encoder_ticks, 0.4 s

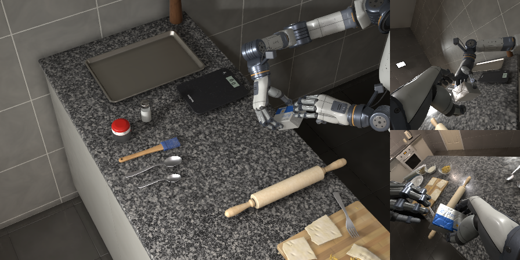R joints 57 33 -37 76 -88 84 -148, 488 -68 184, -51 64 -58, 86 37 -36, 56, tips 16 11 125, 21 81 126, 4 83 125, -12 86 122, -28 86 109. L joints 76 56 -79 120 64 -21 33, 455 -1 240, 22 -58 -79, -60 55 -58, 69, tips 15 -5 124, 21 -88 126, 4 -89 125, -12 -90 122, -28 -91 109. Torso joints 653. Camera 1319 889 1461, -32 -60 -73, -87 49 -1
2694,2419,1631,2912,1046,3006,364,56,16,11,125,21,81,126,4,83,125,-12,86,122,-28,86,109,2916,2689,1148,3411,2781,1813,2422,69,15,-5,124,21,-88,126,4,-89,125,-12,-90,122,-28,-91,109,653

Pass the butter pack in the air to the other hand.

2693,2416,1632,2909,1051,3008,363,41,15,33,121,21,72,125,4,76,124,-13,83,122,-26,83,109,2902,2677,1150,3399,2767,1827,2423,69,15,-5,125,21,-89,126,4,-89,125,-13,-90,122,-27,-91,109,653
